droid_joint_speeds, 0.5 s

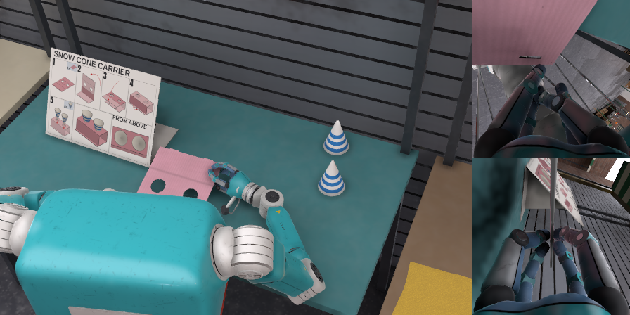R joints 18 23 -24 85 -56 36 114, 514 -90 75, 48 87 7, 40 -29 87, 9, tips 0 -11 123, 12 0 123, 0 12 123, -13 0 123. L joints 43 37 -70 134 -122 68 53, 207 21 39, -16 -54 -83, 76 -60 24, 0, tips 0 -21 112, 19 0 131, 0 -24 130, -18 0 131. Torso joints 442. Base. Camera -785 -452 1536, 67 15 -72, 15 -99 -7

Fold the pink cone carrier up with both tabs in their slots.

[0.19, 0.16, 0.17, -0.12, 0.11, 0.17, -0.04, 1.00, 0.000, 0.027, -0.015, -0.037, 0.000, -0.024, 0.000, -0.037, -0.025, 0.037, 0.000, -0.023, 0.14, 0.35, 0.25, -0.32, 0.91, -0.50, -1.64, 1.00, 0.000, 0.000, 0.000, 0.000, 0.000, 0.000, 0.000, 0.000, 0.000, 0.000, 0.000, 0.000, 0.000, 0.000, 0.000, 0.000]
